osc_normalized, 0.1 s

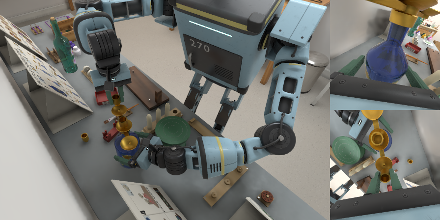R 516 -128 254, -1 1 -100, 87 -49 -1, 26. L 560 -55 92, 13 -93 -34, -99 -14 1, 110. Base. Camera 831 309 776, -54 -40 -74, -61 79 2

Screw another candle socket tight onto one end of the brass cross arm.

[0.000, 0.000, 0.000, 0.000, 0.000, 0.000, 1.00, -0.001, -0.004, -0.002, 0.000, 0.000, 0.000, -1.00, 0.000, 0.000, 0.000]
